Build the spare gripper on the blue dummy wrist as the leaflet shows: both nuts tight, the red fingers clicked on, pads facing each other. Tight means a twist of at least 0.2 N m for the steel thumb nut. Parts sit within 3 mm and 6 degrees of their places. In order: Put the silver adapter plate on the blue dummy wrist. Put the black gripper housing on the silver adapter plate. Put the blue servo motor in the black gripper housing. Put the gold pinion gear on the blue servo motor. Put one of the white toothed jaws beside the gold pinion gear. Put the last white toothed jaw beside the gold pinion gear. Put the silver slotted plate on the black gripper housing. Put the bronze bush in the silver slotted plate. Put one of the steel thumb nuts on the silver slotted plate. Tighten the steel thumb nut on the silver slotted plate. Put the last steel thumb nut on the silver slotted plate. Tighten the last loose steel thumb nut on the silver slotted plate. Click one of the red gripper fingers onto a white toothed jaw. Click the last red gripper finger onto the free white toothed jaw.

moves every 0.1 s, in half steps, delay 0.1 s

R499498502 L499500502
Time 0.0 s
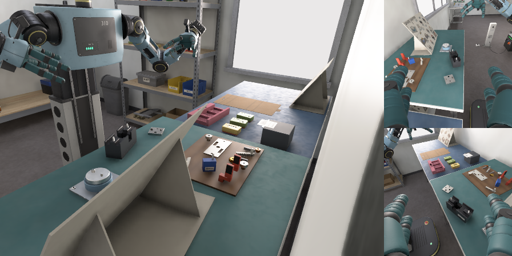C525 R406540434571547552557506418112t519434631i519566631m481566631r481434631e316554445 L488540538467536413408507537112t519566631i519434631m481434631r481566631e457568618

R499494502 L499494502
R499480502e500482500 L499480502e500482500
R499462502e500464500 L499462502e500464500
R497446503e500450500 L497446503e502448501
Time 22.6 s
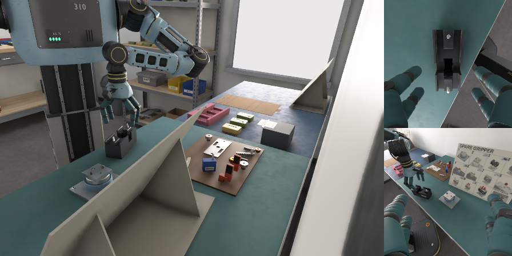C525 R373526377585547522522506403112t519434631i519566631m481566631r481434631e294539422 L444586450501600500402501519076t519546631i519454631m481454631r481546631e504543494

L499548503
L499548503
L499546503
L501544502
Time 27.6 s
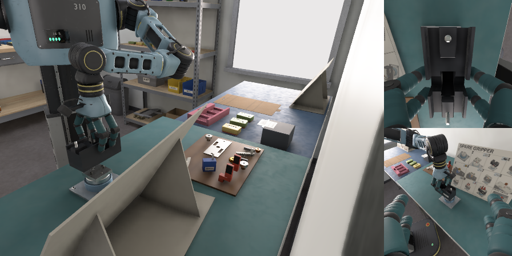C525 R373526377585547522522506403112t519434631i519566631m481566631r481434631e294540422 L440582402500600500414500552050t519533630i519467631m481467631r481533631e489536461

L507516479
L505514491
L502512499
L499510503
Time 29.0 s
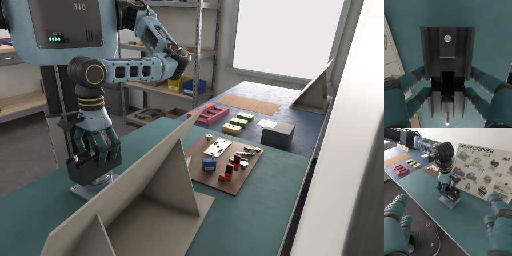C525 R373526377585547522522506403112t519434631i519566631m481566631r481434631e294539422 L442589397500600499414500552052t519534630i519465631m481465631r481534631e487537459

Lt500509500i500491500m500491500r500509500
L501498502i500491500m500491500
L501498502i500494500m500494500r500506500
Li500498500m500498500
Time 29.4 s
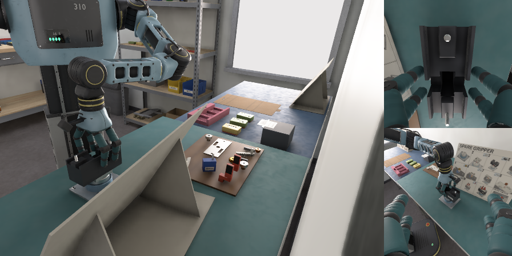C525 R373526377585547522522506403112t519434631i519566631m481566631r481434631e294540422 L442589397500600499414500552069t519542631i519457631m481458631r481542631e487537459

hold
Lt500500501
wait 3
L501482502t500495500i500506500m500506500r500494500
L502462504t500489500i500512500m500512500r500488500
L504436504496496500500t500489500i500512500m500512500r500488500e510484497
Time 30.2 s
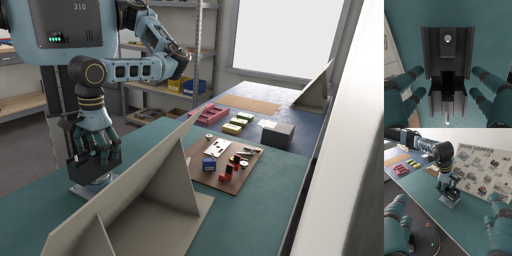C525 R373526377585547522522506403112t519434631i519566631m481566631r481434631e294540422 L442588397500600499414500552066t519541631i519459631m481459631r481541631e487537459

L515420508491488500500t500488500i500512500m500512500r500488500e519484506
L549422518479458503500t500496499i500506499m500506499r500494499
L586434529471426505500t500484496i500524494m500524494r500476494
L614454537470400508500t500496500i500505500m500504500r500496500
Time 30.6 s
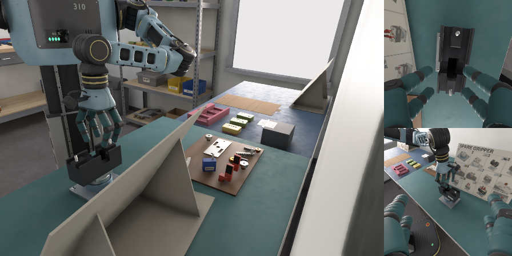C525 R373526377585547522522506403112t519434631i519566631m481566631r481434631e294539422 L446575398500600491408503539042t519529631i519471631m481471631r481529631e491535461

L629470541478386509500t500491498i500512497m500512497r500488497
L634486541486380512500t500504501i500493502m500493502r500507502e544512590
L636494540491378513500t500503501e534510583
L638504539496380515500e527510578
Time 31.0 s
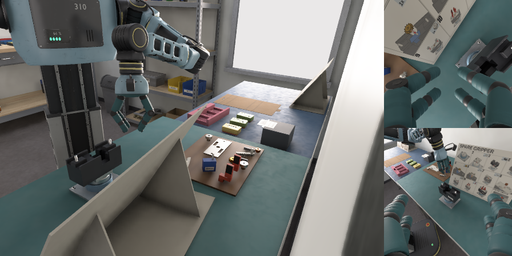C525 R373526377585547522522506403112t519434631i519566631m481566631r481434631e294539422 L468570404504598479404498473026t519522630i519480630m481480630r481520629e502536478

L638512539496380515500i500497501m500497501
L638522539499380516500
L636532540501380515500
L625542536506388517500
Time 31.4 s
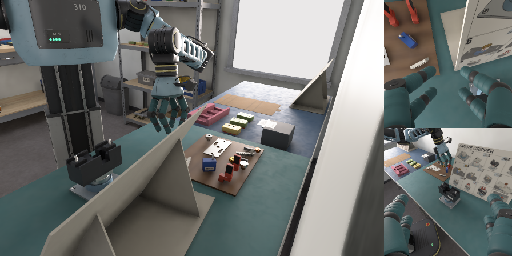C525 R373526377585547522522506403112t519434631i519566631m481566631r481434631e294540422 L491572410508598482446489417034t519525631i519475631m481475631r481525631e507537491

L612550532511400517500
L590558525517420516500
L567562518519440515500
L542558513517462512500
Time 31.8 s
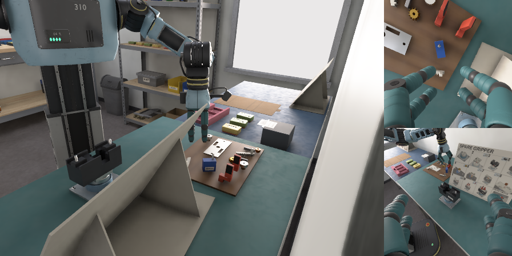C525 R373526377585547522522506403112t519434631i519566631m481566631r481434631e294540422 L510581415505600493500493400034t519525631i519475631m481475631r481525631e507538495

L524550508512480507500
L509532505506492504500
hold
hold
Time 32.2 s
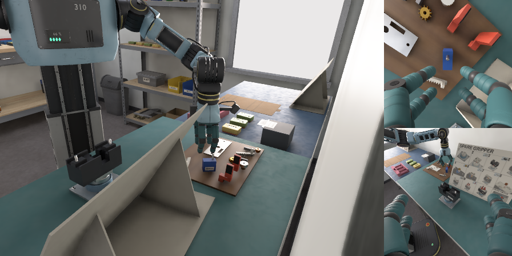C525 R373526377585547522522506403112t519434631i519566631m481566631r481434631e294540422 L514589416500600501513501401034t519525631i519475631m481475631r481525631e506540492

L499500503
hold
hold
L499516503
L499530503498502501500
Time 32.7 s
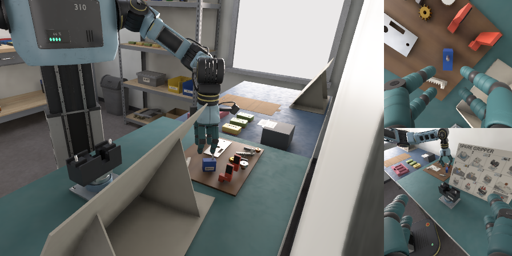C525 R373526377585547522522506403112t519434631i519566631m481566631r481434631e294540422 L514589416500600500513500401034t519525631i519475631m481475631r481525631e506540492

L497542504
L497544504
L499542503499502498500
L499536503
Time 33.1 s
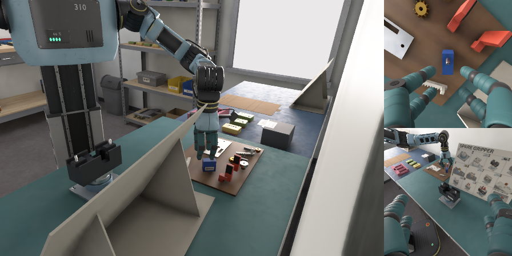C525 R373526377585547522522506403112t519434631i519566631m481566631r481434631e294540422 L514595417500600500512500401034t519525631i519475631m481475631r481525631e505542493

L499532503
L499526503
hold
L501506502
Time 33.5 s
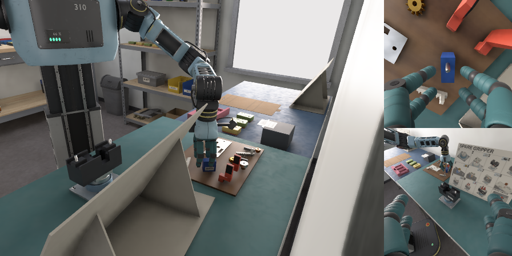C525 R373526377585547522522506403112t519434631i519566631m481566631r481434631e294540422 L514602417500600500511500401034t519525631i519475631m481475631r481525631e504543493

hold
hold
hold
Lt500489500i500511500m500511500r500489500
Lt500493498i500510497m500510497r500491498
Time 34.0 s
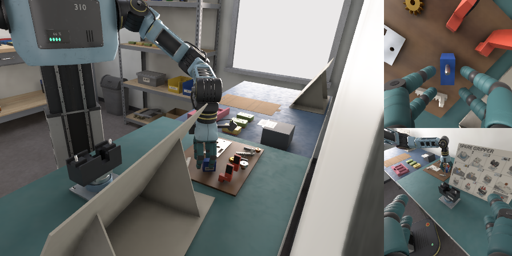C525 R373526377585547522522506403112t519434631i519566631m481566631r481434631e294540422 L514602416501600500511500401034t519525631i519475631m481475631r481525631e503543493

Lt500496500i500504500m500504500r500497500
Lt500496500i500504500m500504500r500496500
Lt500497501i500502501r500498501
Lt500496501i500503501r500497501
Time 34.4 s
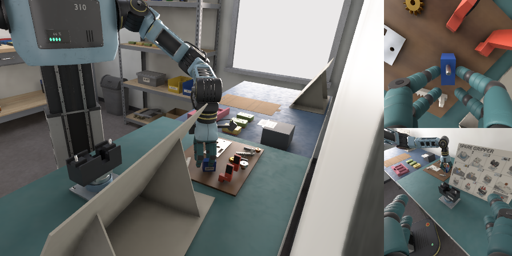C525 R373526377585547522522506403112t519434631i519566631m481566631r481434631e294540422 L514602416501600500511500401018t519517631i519483631m481483631r481518630e503543493

Lt500496499i500506498m500505499r500496499
L499500503t500487494i500520491m500518492r500482492
Lt500481490i500529484m500526486r500474486
Lt500485493i500524488m500517491r500482491
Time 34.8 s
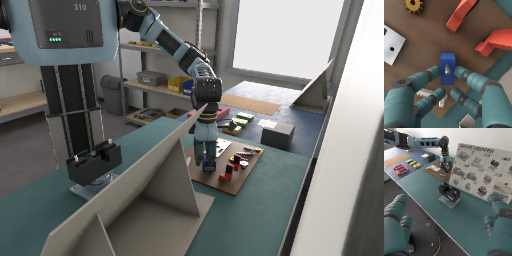C525 R373526377585547522522506403112t519434631i519566631m481566631r481434631e294540422 L514602416501600500511500401014t519514630i519484631m481495627r481506627e503543493

Lt500486494i500522490m500510495r500490495
Lt500488495i500521491m500509496r500491496
Lt500488496i500520492m500508497r500492497
Lt500489496i500519492m500507497r500493497
Lt500489497m500491504r500509504
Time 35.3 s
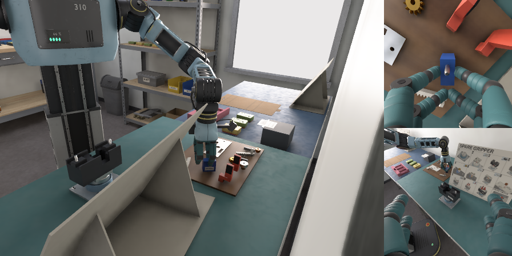C525 R373526377585547522522506403112t519434631i519566631m481566631r481434631e294540422 L514602417501600500511500401014t519515630i519484631m481495627r481506627e503543493

Lm500488503r500513503
Lm500485504r500515504
Lm500484504r500516504
Lm500484503r500516503
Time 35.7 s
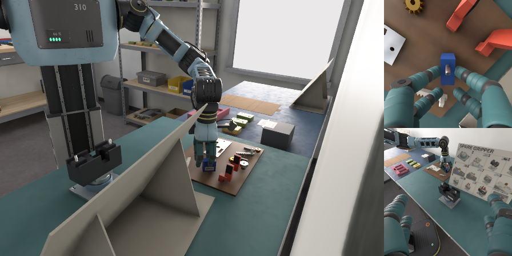C525 R373526377585547522522506403112t519434631i519566631m481566631r481434631e294540422 L514602416501600500511500401014t519515631i519484631m481483631r481518631e503543493

Lm500485502r500516502
Lm500487500r500513500
Lm500488499r500512499
Lm500488499r500511499
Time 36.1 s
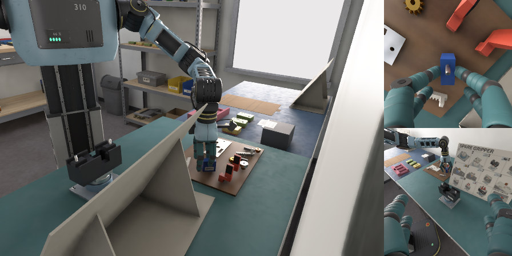C525 R373526377585547522522506403112t519434631i519566631m481566631r481434631e294540422 L514602416501600500511500401014t519515631i519484631m481466633r481535633e503543493

hold
hold
hold
hold
L499482503
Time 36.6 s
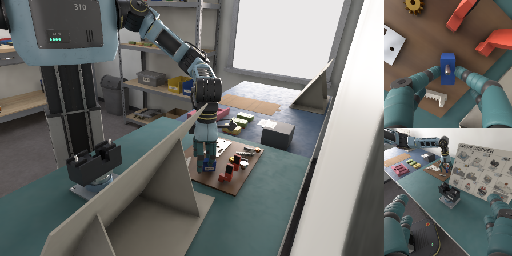C525 R373526377585547522522506403112t519434631i519566631m481566631r481434631e294540422 L514602416501600500511500401014t519515631i519484631m481457632r481544633e503543493

L497464504500502500500
L491442504497508499500e506490508
L479428506495518498500
L453418510492538493500
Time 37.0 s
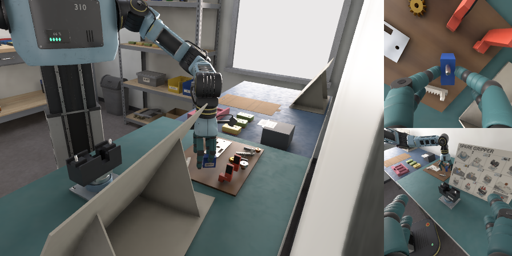C525 R373526377585547522522506403112t519434631i519566631m481566631r481434631e294539422 L513596417501600499509499400014t519515631i519484631m481456632r481544632e505542494

L428414513490556489500
L407422510490574489500
L398434506494584492500
L395450500496590493500
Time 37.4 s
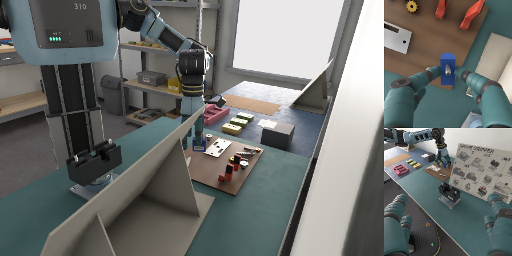C525 R373526377585547522522506403112t519434631i519566631m481566631r481434631e294539422 L503583418505600492481494402014t519515631i519484631m481456632r481544632e507539498

L395460496499592494500
L396468489501592493500
L397472482502592495500
L400478474504592494500
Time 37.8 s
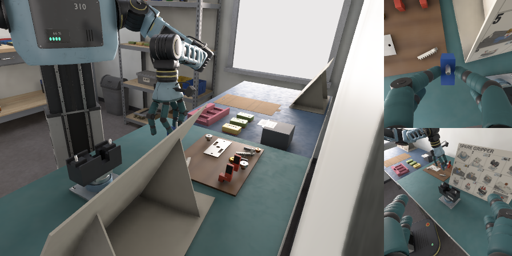C525 R373526377585547522522506403112t519434631i519566631m481566631r481434631e294539422 L485576417505599488433495426014t519515631i519484631m481456632r481544632e507538494

L404482467504592494500
L407486461504592494500
L409488456504590496500e477476418
L413492449507590496500
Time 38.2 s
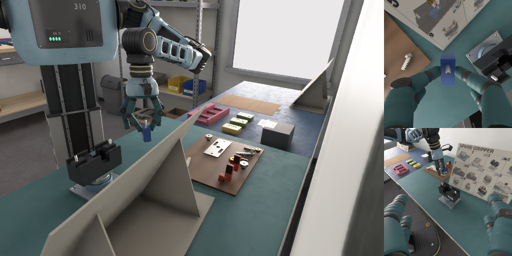C525 R373526377585547522522506403112t519434631i519566631m481566631r481434631e294539422 L468573412503599489404500472014t519515631i519484631m481456632r481544632e504537482

L417494445507588496500
L425498443510580497500
L436500447511570499500
L451504455512554501500
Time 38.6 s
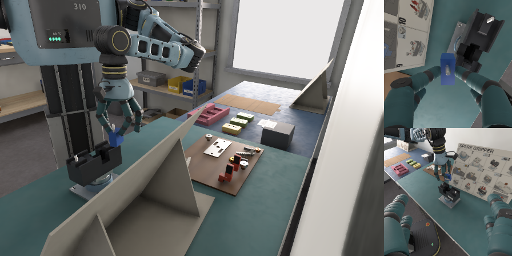C525 R373526377585547522522506403112t519434631i519566631m481566631r481434631e294539422 L453572402501600493403502525014t519515631i519484631m481456632r481544632e497532466

L465508466510540502500
L480506481505524502500
hold
L498500501
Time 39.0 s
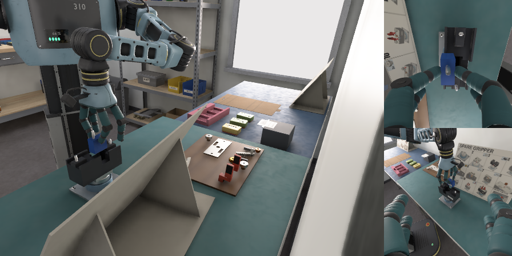C525 R373526377585547522522506403112t519434631i519566631m481566631r481434631e294539422 L446573395500600500414499550014t519515631i519484631m481456632r481544632e490530457

hold
hold
hold
L494506523
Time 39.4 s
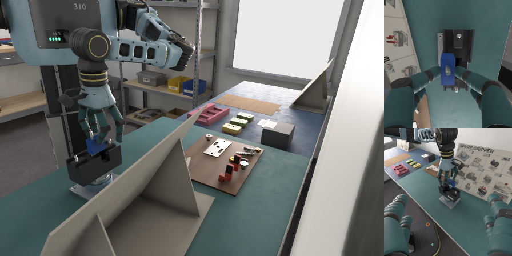C525 R373526377585547522522506403112t519434631i519566631m481566631r481434631e294539422 L446573395499600500414499551014t519515631i519484631m481456632r481544632e490530457

L488512539501500502500
L489518541
L494520528
L498520514
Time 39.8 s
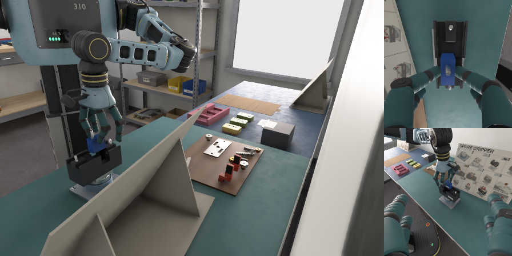C525 R373526377585547522522506403112t519434631i519566631m481566631r481434631e294539422 L444575400499600500414499552014t519515631i519484631m481456632r481544632e491531459

L498518505
L499514503
L499510503
L500508504
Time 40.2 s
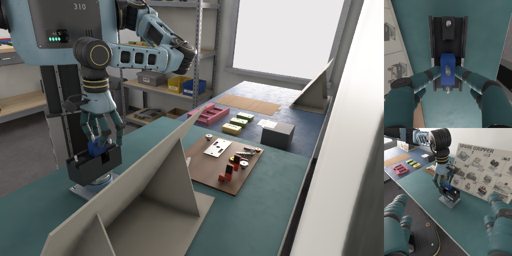C525 R373526377585547522522506403112t519434631i519566631m481566631r481434631e294539422 L444579401499600501414498551014t519515631i519484631m481456632r481544632e492533460

L500508504
L501512502
L501516502
L501518502
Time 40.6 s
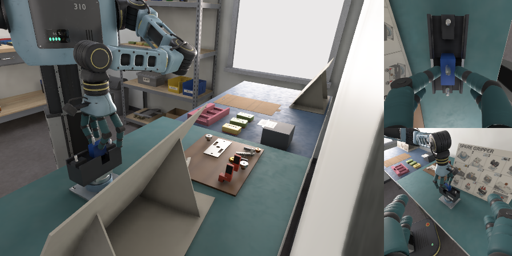C525 R373526377585547522522506403112t519434631i519566631m481566631r481434631e294539422 L444581401499600501414498551014t519515631i519484631m481456632r481544632e491533461

L499518503
L500518504
L500518504
L502518504
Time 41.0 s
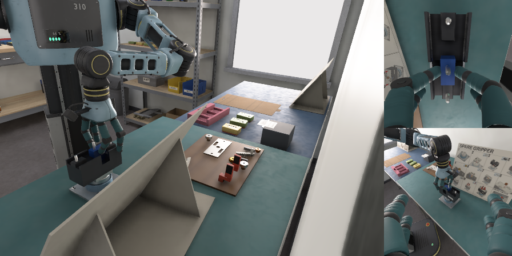C525 R373526377585547522522506403112t519434631i519566631m481566631r481434631e294539422 L444584401499600501414498551014t519515631i519484631m481456632r481544632e491535461

L501518502
L501518502
L501516502
L499512503
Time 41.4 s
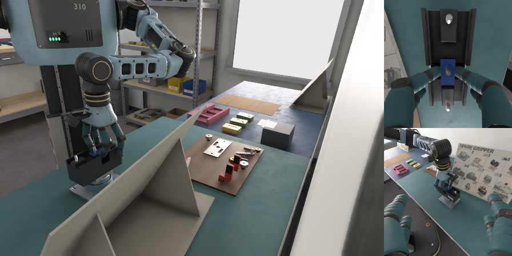C525 R373526377585547522522506403112t519434631i519566631m481566631r481434631e294539422 L444588401499600501414498551014t519515631i519484631m481456632r481544632e491536462

hold
hold
Lt500489496m500495498r500504498
L502500504t500497500i500510497m500492499r500507499
Lt500516504i500489504m500487500r500512500
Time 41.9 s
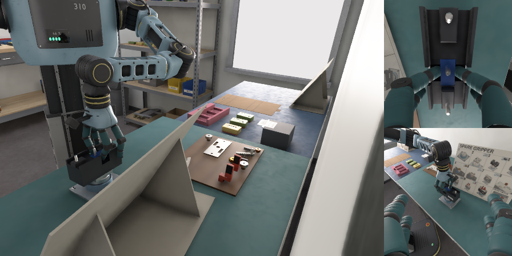C525 R373526377585547522522506403112t519434631i519566631m481566631r481434631e294539422 L444588401498600500414498551014t519515631i519484631m481456632r481545632e491536462

Lt500535504i500464504m500484500r500514500
Lt500544500i500460503m500485500r500514500
Lt500532497i500463499m500490499r500510499
Lt500521495i500474495r500507499
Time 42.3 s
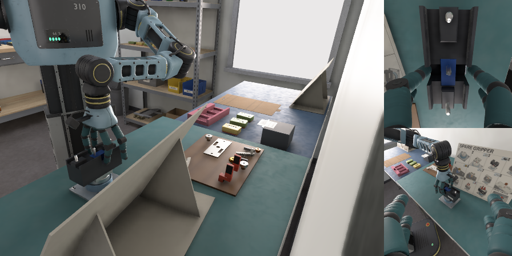C525 R373526377585547522522506403112t519434631i519566631m481566631r481434631e294539422 L444589401499600501414498551082t519552635i519454636m481437632r481561632e491536462

hold
hold
L499482503t500495500i500503499m500506500r500494500
L499464503t500488500i500511499m500512500r500487500e500494496
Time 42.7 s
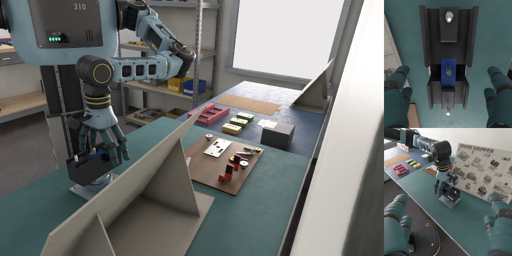C525 R373526377585547522522506403112t519434631i519566631m481566631r481434631e294539422 L444589401499600501414498551112t519566631i519435632m481435631r481566631e491536462

L503440505497496499500i500511500m500512500e505488497
L510426511494490501500t500490500i500511500m500511500r500489500
L537428531483462502500t500489500i500511500m500511500r500489500
L566440552473430504500t500489497i500511498m500511496r500488496
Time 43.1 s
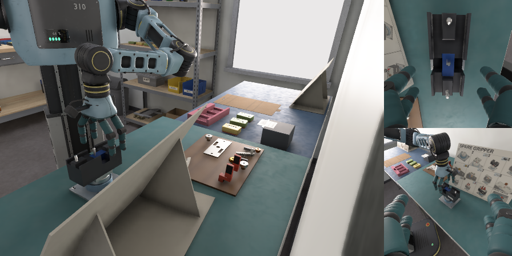C525 R373526377585547522522506403112t519434631i519566631m481566631r481434631e294539422 L444580401498600499413499550091t519553631i519446631m481447631r481554631e492534462

L594456568472404507500t500490491i500511492m500511491r500489491
L606470575478392511500t500486484i500513486m500514485r500485485
L612484569487386513500t500485484i500516483m500515484r500485484
L614492564492384515500t500488488i500513486m500513487r500487487
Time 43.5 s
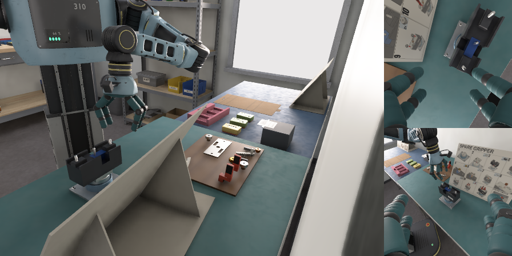C525 R373526377585547522522506403112t519434631i519566631m481566631r481434631e294539422 L460571412499598481400498495057t519535620i519462623m481464622r481536621e506534484

L615498557496384515500t500491492i500510490m500509491r500491491e527498605
L618504553496384515500t500497497i500503496m500503496r500497496e520494599
L621510547495384518500t500498497i500502497m500502497r500498497e513488590
L623514542495384518500t500499499i500502498m500502498r500498498e510484584
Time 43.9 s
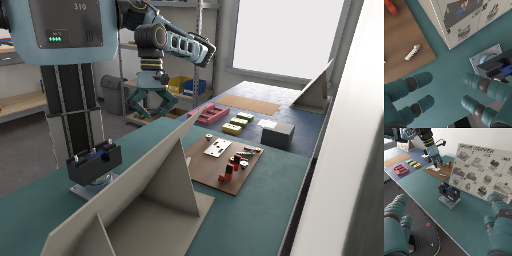C525 R373526377585547522522506403112t519434631i519566631m481566631r481434631e294539422 L478570420503598479421489439035t519525610i519474611m481474611r481526611e510534498

L624518535494386519500t500497499i500505498m500505498r500495498e505484573
L624524530493386521500t500499500i500502499m500501499r500499499
L625530523492386524500t500496498i500505497m500505497r500495497
L627538518493388526500t500501500i500499500m500499500r500501500
